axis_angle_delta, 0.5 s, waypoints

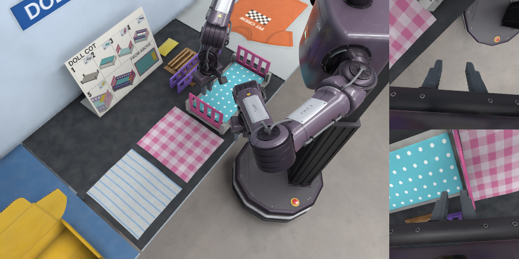R 454 5 191, 0 0 -100, 72 70 1, 20. L 304 179 137, 0 0 -100, -99 -15 0, 40. Base. Camera 446 789 1203, 4 -51 -86, -100 -8 0

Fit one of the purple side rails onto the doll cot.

right position: 0.5 -10.1 -0.1; rotation: 0.01 0.01 -1.00 32.3; gripper: 2.3
left position: 0.0 0.0 0.0
base: 0.0 0.0 0.0
